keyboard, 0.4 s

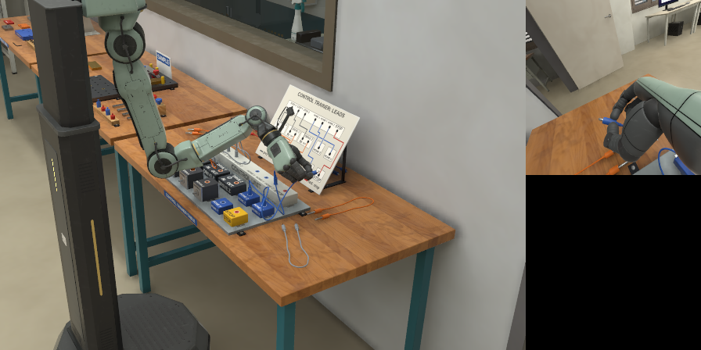R 163 917 1862, 75 66 -3, -11 8 -99, 0, tips 22 42 129, 26 67 132, 8 54 75, -13 51 68. Base. Camera 1078, 0 44 90, 100 -1 0

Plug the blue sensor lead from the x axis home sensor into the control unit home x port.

> a20 r8 w29 k3 q14 j7 thumb 1 -4 2 index -1 4 2
